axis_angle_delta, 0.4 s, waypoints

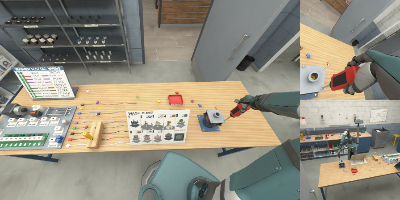R 591 -38 324, 1 -6 -100, 100 -1 1, 37, tips 1 20 125, 25 66 124, 9 78 124. Base. Head 35 56. Camera 1 212 915, 46 32 -83, 57 -82 0

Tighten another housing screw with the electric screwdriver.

position: -0.5 0.8 1.7; rotation: -0.55 0.03 0.84 8.7; gripper: 2.3; thumb: 2.3 3.4 -0.7; index: -0.3 -1.6 -0.6; middle: -0.4 -2.3 -0.7
base: 0.0 0.0 0.0
head: -0.1 -0.1
